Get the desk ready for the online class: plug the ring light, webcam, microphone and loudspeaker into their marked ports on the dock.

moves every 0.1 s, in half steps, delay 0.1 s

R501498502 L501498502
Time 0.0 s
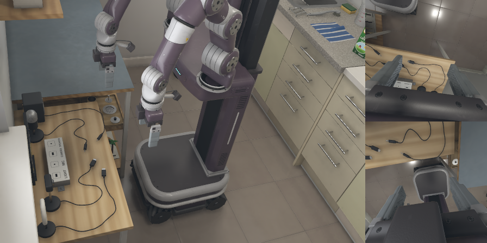C543 R464736547500600500464500593094e496629584 L509734478500600500536500407094e537620508

B500504500
B498515499
B497529498
B495543497
B494553497
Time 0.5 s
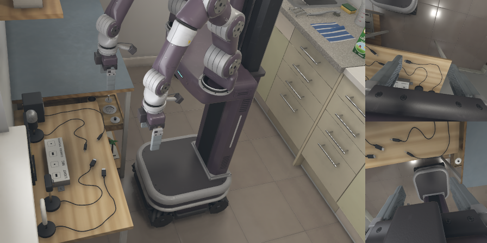C543 R467735541500600499465501594094e499629579 L512733472500600499535499406094e540620503

B494559496
B494561496
B494560496
B494554496
B495545497
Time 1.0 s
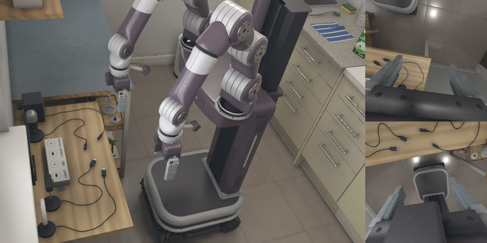C543 R481736513500600500466500594094e512629553 L525734444500600500534500406094e552620476

B496532498
B498518499
hold
hold
hold
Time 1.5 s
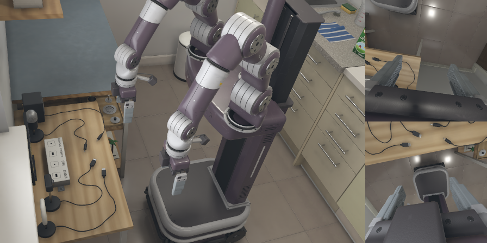C543 R486735504500600500466500594094e519629541 L529734434500600500534500406094e558620464

hold
hold
hold
hold
hold
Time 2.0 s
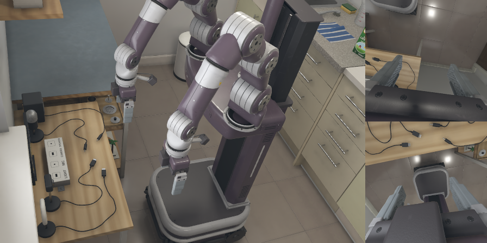C543 R486735504500600500466500594094e519629541 L529734434500600500534500406094e558620463

R496502511498496501497 L495502507500506500500
R490508523500490503488 L487508513498512501492
R481516543498480504500 L473518524498522504500
R472520558497472505490 L462526533499530506494
R467524567496468508500 L455530536499536506500
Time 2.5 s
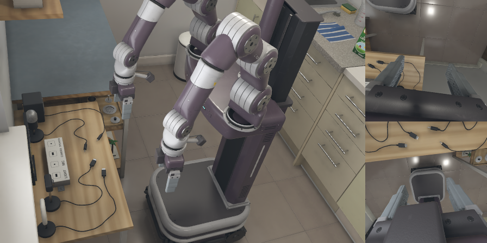C543 R483738510498600498457500590072e517629543 L525737437498600499522500403080e556621464

R465526569496468508490 L453532538499538506494
R465528572495468507500 L452532539499538506500
R465528572495466507490 L452532539499538506494
R467526570493466508500 L453534540502538506500
R467526570493466508490 L453534540502540506494
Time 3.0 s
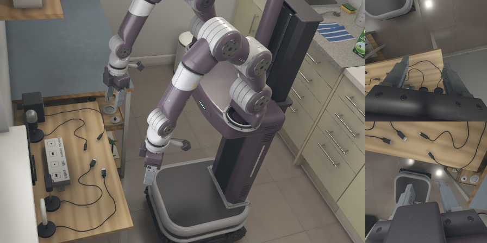C543 R473746528493599492432501573052e510630551 L512746447495600500489499401068e546627465

R465528569493466508500 L454534539501540507500
R465528569495466507490 L453534538501540507495
R467528567495468507500 L453534538502538506500
R469526566494468505493 L453534538502538506494
R470524562494470505500 L456536538505540506500
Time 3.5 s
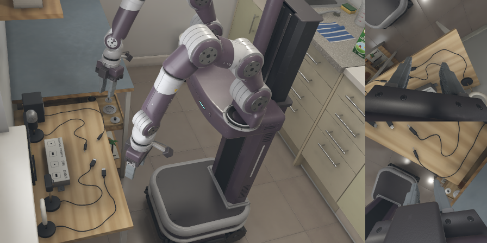C543 R464753545491598484413500550025e502635563 L500755457491600504455500411051e535635467

R476520553494474505500 L456536538505540506494
R484514538497480503500 L455538536504538505500
R490508523498488501500 L455538536504538505495
R496502511498494501500 L458540537505538506500
R500498503500498500497 L459540535505538506495
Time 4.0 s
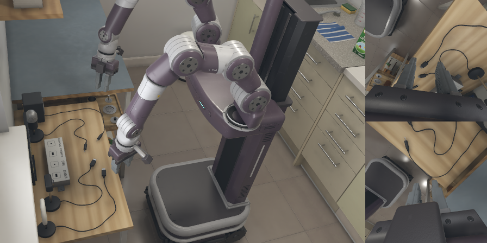C543 R459758556493597478406500534025e498641573 L488766466490599511427500432040e526646470

R503498500501500502500 L461542534504540505500
L459542533504540505495
L462546533505538503500
L464548532505538503497
L472548525505534503500
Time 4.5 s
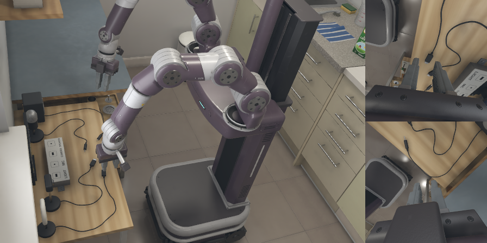C543 R459758556492597479406500533022e498641573 L478778475493598518408501461027e518660473

L477546519505530503500
L486536511503522503500
L495526507503514503500
L501512502
hold
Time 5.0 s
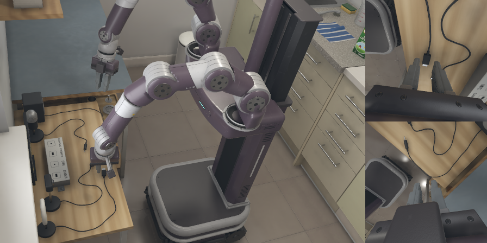C543 R459758556492597479406500533022e498641573 L473788479496597522402500481027e513674475

hold
hold
L500500500
hold
R503496500
hold
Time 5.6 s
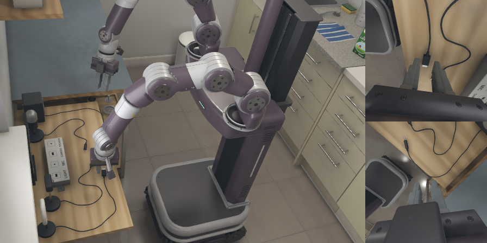C543 R459758556492597479406500533022e498641573 L473788479495597522402500481027e513674474

hold
R502498499
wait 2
L502502499
L502506499
L503510497500502500500
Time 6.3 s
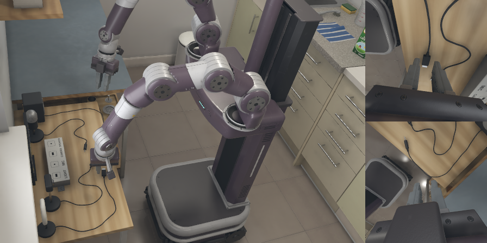C543 R459757556492597479406500533022e498641573 L473789479496597522402500481027e513675474

L502510499
L502510499
L503510500
L503508500
L502506499
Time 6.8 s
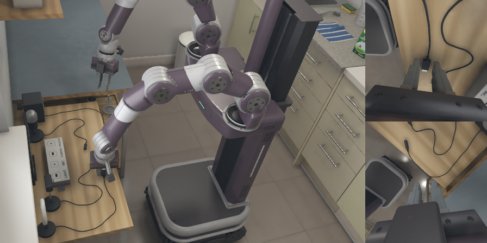C543 R459757556492597479406500533022e498641573 L473792479496597522402500482027e513677474

L502506499
L502508499
L503508500
L503506500
L502498499
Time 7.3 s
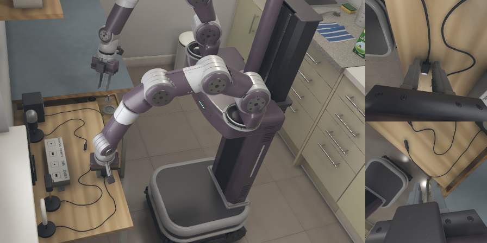C543 R459757556492597479406500533022e498641573 L473794478495597522402500482027e513679474

hold
L501498502
L501498502
hold
hold
hold
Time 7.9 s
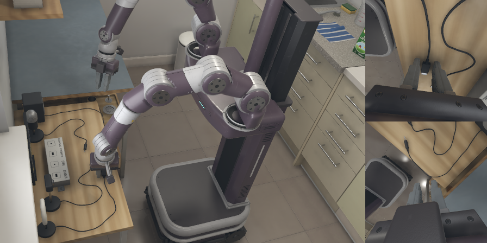C543 R459757556492597479406500533022e498641573 L473794478496597522402500482027e513679474

hold
hold
hold
L503496500
hold
L503496500
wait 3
L503498500500500500473
hold
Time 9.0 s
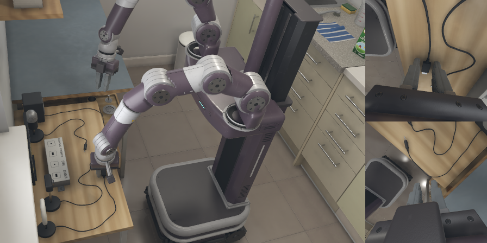C543 R459757556492597479406500533022e498641573 L473793479496597522402500482027e513679474

hold
hold
L500494500497502500500
L499482498494504499500
L496472495489510499500
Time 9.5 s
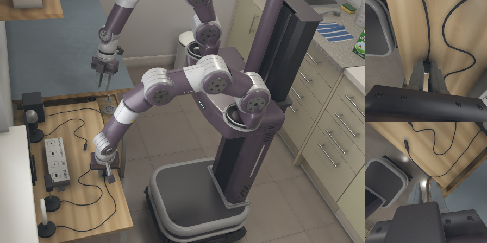C543 R459757556492597479406500533022e498641573 L474793479496598521402500482015e513678474

L494468492482518497500
L490468490475522497500
L486472488470524498500
L483476488472526500500
L483480488473526501500
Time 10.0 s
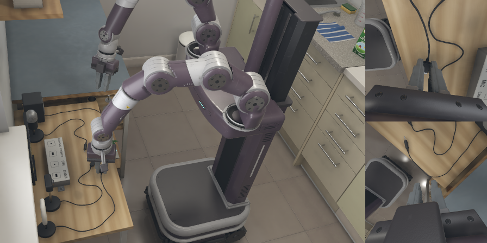C543 R459757556492597479406500533022e498641573 L471786477500600504400500498015e512672480

L481482489471526503500
L480484488470524504500
L480486488471524505500
L480486488472526507500
L478486489472526507500
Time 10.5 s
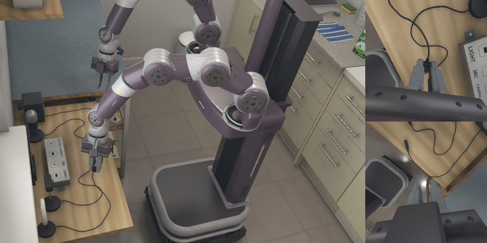C543 R459757556492597479406500533022e498641573 L466781474496598479402500521015e511671488

L477486488473526508500
L478488489473526511500
L477488490474526513500
L477488490474524513500
L477488490474524513500
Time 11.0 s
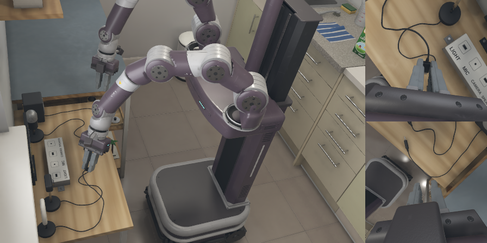C543 R459757556492597479406500533022e498641573 L459779471481589459410500543015e513672493

L475490492474526516500
L474490493475526517500
L475492492477526519500
L475492492478526518500
L475492494479526519500
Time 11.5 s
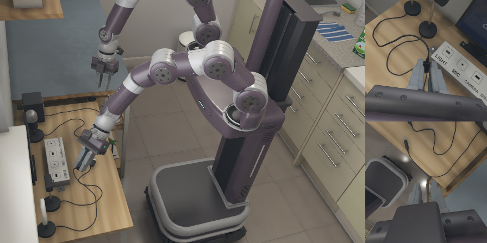C543 R459757556492597479406500533022e498641573 L452776469456573447423500564015e518678496

L475492494481526521500
L475494494479526522500
L475496494480526523500
L475496497483526524500
L473496496483526524500
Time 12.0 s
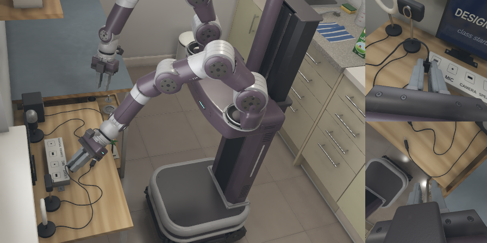C543 R459757556492597479406500533022e498641573 L445775468435555448438500578015e521686495

L473498496483526524500
Re497502497 L471500495486526524500e521560478
Re496500498 L471500495487524526500e525566477
L472502494490522523500
L477502493492518519500
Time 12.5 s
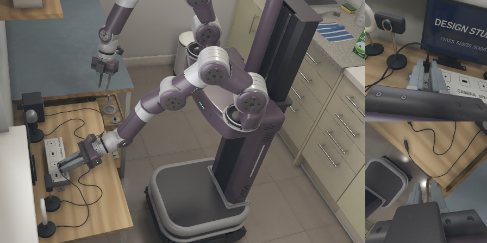C543 R459757556492597479406500533022e498641573 L437775467415533459457500590015e526699491

L485504494494512512500
L493502495496506508500
L497500497
hold
hold
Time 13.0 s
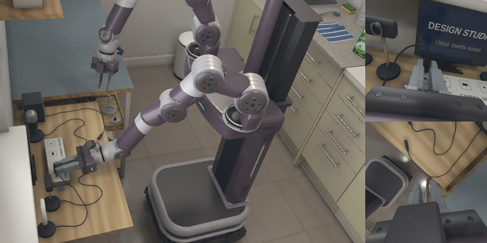C543 R459757556492597479406500533022e498641573 L433776466408522467466500594015e527707488

hold
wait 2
L503502500
L504506502
L505508503
L505510503500502500500
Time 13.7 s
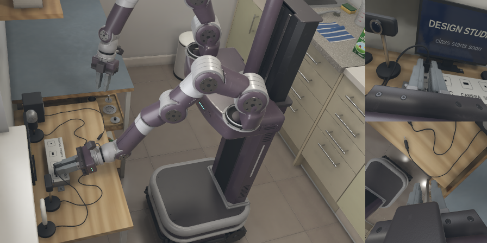C543 R459757556492597479406500533022e498641573 L434777466408522466466500594015e527708488

L504510502
L503508500
L500508500
L503510500
L503512500
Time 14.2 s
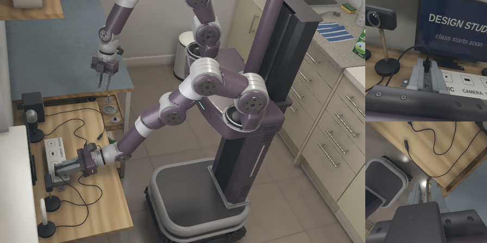C543 R459757556492597479406500533022e498641573 L434780467408522467466500594015e527711488

L503518500502500496500
L504520499
L504524499502500493500
L504528499502500490500
L507526499
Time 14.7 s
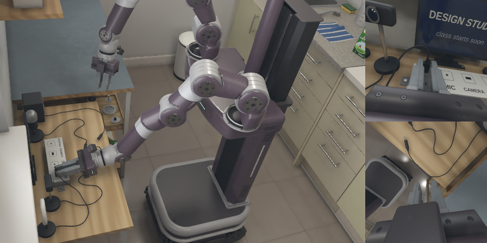C543 R459757556492597479406500533022e498641573 L434782467408522467466500594015e527713488

L507530499502500490500
L508536501504500489500
L508542501504500486500
L508546501
L510552500505502483500
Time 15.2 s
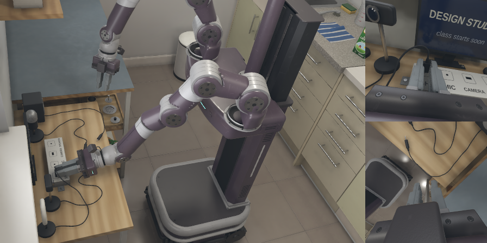C543 R460757556492597478406499533022e498641573 L434782467408521466466500594015e527714488

L496502498502500499500
hold
hold
hold
hold
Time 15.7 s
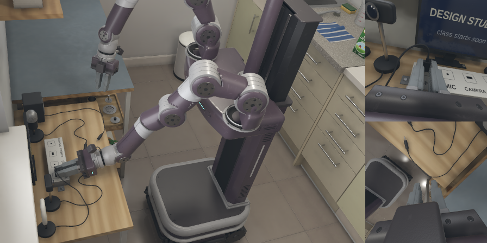C543 R459757556492597479406500533022e498641573 L434782467409522466465500594015e527713488

hold
L497500500
hold
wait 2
L500498500
hold
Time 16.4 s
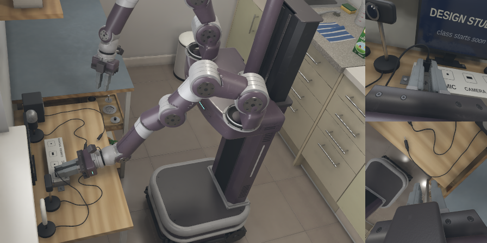C543 R459757556492597479406500533022e498641573 L434782467409522466465500594015e527713488

hold
hold
L503498500
hold
hold
hold
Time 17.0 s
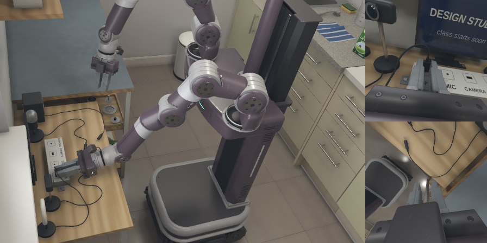C543 R459757556492597479406500533022e498641573 L434782467408522466465500594015e527713488

L503498500500500500512
hold
hold
hold
L503498500
L512496503502500496500
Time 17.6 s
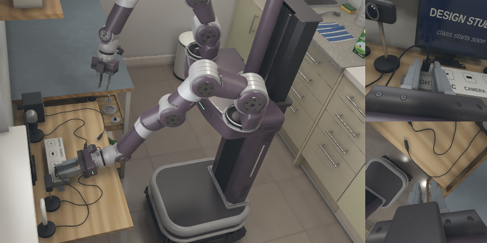C543 R459757556492597479406500533022e498641573 L434782467408522466465500594027e527713488

L526492507502496490500
Re500502500 L544486516506492482500e517446517
L555484520511486476500
L552484520513482472500
L542492515515480470500
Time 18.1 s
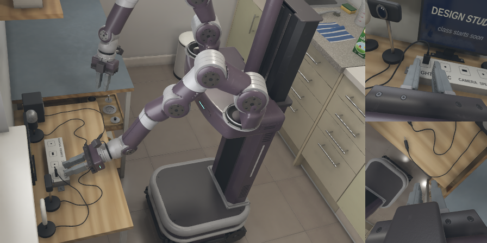C543 R459757556492597479406500533022e498641573 L442780470414534463461500592027e530702491

L531496513516480469500
L526498513517480471500
L520498512517478471500
L517498512519478472500
L516498510520478474500
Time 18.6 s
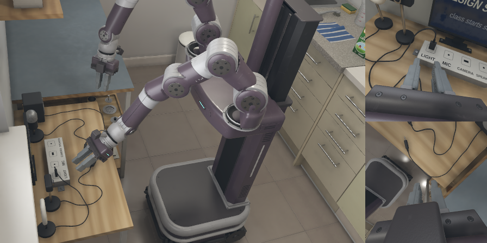C543 R459757556492597479406500533022e498641573 L450779474433560456445500584027e527687496

L516500510522478472500
L516500513523478474500
L516502513524478476500
L516502513522480477500
L516502513522480477500
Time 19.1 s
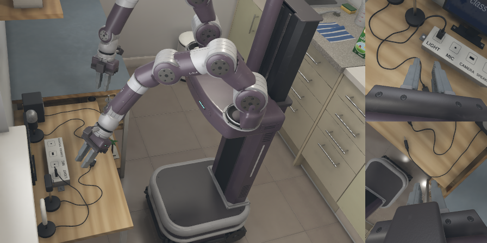C543 R459757556492597479406500533022e498641573 L453779477458581459430499571027e518676497

L517502515525478477500
L517502515527478479500
L515502516526478482500
L515504516526478482500
L514506517529480482500
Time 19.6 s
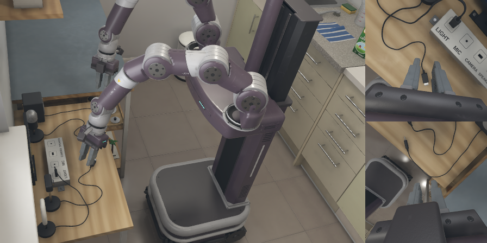C543 R459757556492597479406500533022e498641573 L457780481481594473418500557027e511671495

L512506518530480483500
L512508518530478486500
L511512517530478486500
L510516515531480488500
L510520515531480488500
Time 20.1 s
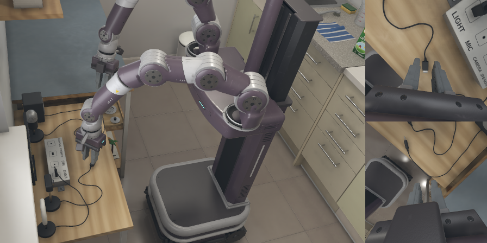C543 R459757556492597479406500533022e498641573 L460783485498600496408500540027e508674489

L507526512528482490500
L505526509525484493500
L505522506517488496500
L504514502512492498500
L503506500
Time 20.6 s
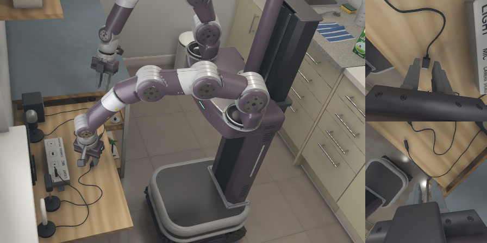C543 R459757556492597479406500533022e498641573 L461789488505598519403500526027e507684482

hold
hold
hold
L501504502
L501508502
L501508502
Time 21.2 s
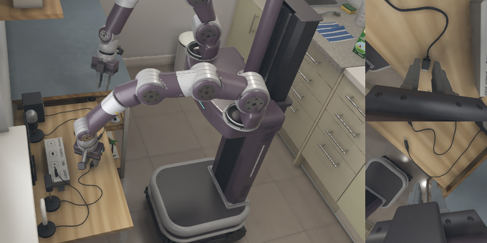C543 R459757556492597479406500533022e498641573 L461791489505598521403500524027e507686482

L501506502
L503508500
L503508500
L502506499
L502506499
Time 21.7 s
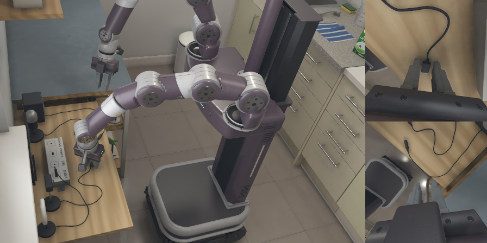C543 R459757556492597479406500533022e498641573 L461793489505598521403500524027e507688482

L502506499
L503498500
hold
hold
hold
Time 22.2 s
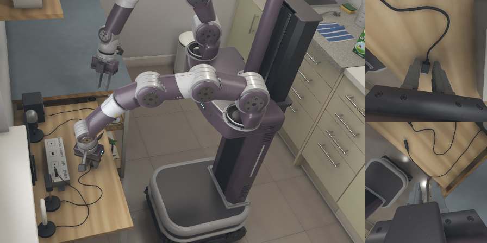C543 R459757556492597479406500533022e498641573 L461794489505598521403500524027e507689482

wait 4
L502496499
hold
hold
hold
L500498500500500500473
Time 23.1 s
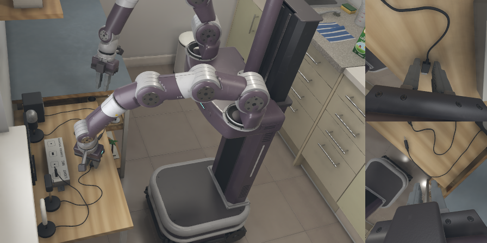C543 R459757556492597479406500533022e498641573 L461793489505598521403500524027e507688482

hold
hold
hold
L503492500498502501500
L502482499496504501500
L496472498487510503500
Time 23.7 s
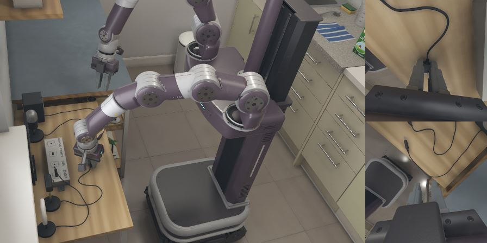C543 R459757556492597479406500533022e498641573 L461793489505598521403500525015e507688482

L490466498479514506500
L488466497472518510500
L485470497470520511500
L482476497469520512500
L480480498470520514500
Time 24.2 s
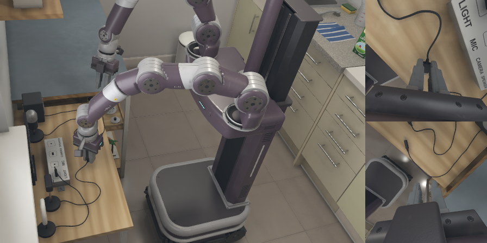C543 R459757556492597479406500533022e498641573 L458786488500600502407500537015e507679489

L479482499470520514500
L478482498471520515500
L478484498471520518500
L479486499472520520500
L477486500472520520500
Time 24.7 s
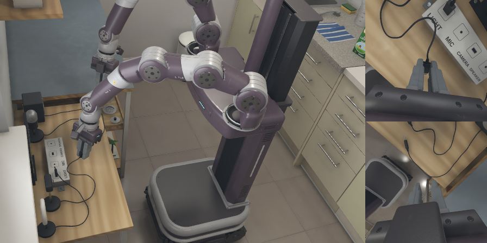C543 R459757556492597479406500533022e498641573 L452781488485596477416500554015e508676497

L477488500474520518500
L476488502473520521500
L476488502475520523500
L476488502476520524500
L476490502476520524500
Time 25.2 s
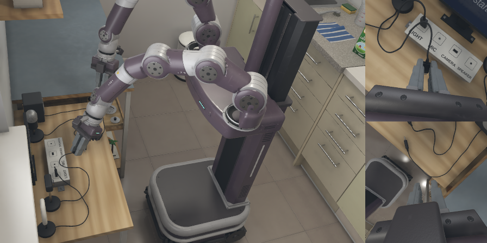C543 R459757556492597479406500533022e498641573 L445779488463584460427500568015e511677504

L474490503479520525500
L474490503479522525500
L475492504480522526500
L477494506480520529500
L475494504483520529500
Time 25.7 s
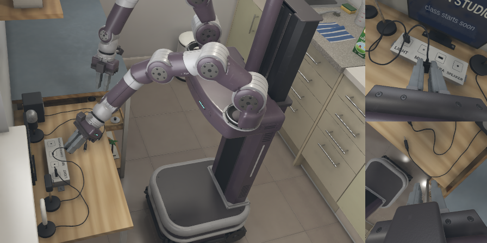C543 R459757556492597479406500533022e498641573 L438777490439565455441500580015e516685507

L475494504483520529500
L474496503483520529500
L473498504484522531500
L471500503487520528500
Re497502497 L472502500490518526500e515568483
